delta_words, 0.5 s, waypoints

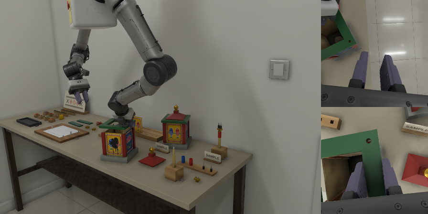R -176 428 1371, 17 81 57, 96 0 -29, 27. L -385 293 1345, 36 81 -47, -80 0 -60, 24. Base. Camera 610, -1 24 97, 100 3 0

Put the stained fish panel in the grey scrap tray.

R right 40 up 60 near 40 close 26 L up 1 near 1 B500500500
